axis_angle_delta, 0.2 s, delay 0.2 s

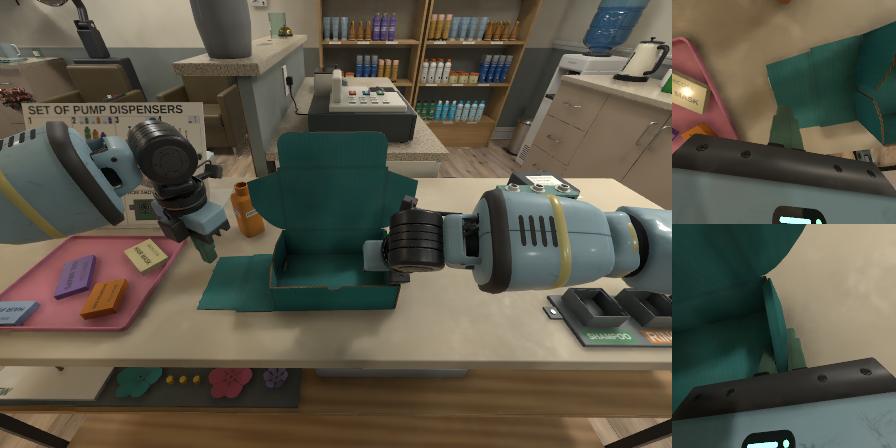R 602 -102 823, 57 1 -82, 2 -100 0, 9. L 579 242 872, 5 2 -100, -43 -90 -4, 0. Base. Camera 228 0 1225, 78 0 -62, 0 -100 0

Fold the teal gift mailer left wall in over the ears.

right position: 0.2 0.0 -0.7; rotation: -0.02 -1.00 -0.03 2.0; gripper: 0.6
left position: -0.4 3.0 -2.2; rotation: -0.08 0.07 0.99 16.6
